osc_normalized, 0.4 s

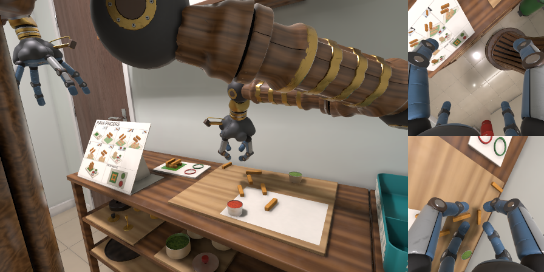R 636 -267 138, 44 15 -89, 75 -61 26, 50, tips 0 -35 179, 35 0 179, 0 35 178, -35 0 179. L 367 280 404, 9 -16 -98, -25 -96 14, 195, tips 0 110 179, 110 0 179, 0 -110 179, -110 0 179. Camera -201 -402 411, 93 29 -23, 28 -96 -6

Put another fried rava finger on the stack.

[-0.124, -0.339, -0.098, -0.092, -0.096, 0.054, 0.48, 0.000, 0.000, 0.000, 0.000, 0.000, 0.000, 0.000, 0.000, 0.000, 0.000, 0.000, 0.000, -0.002, -0.002, 0.001, 0.000, 0.000, 0.000, -1.00, 0.000, 0.000, 0.000, 0.000, 0.000, 0.000, 0.000, 0.000, 0.000, 0.000, 0.000, 0.000]
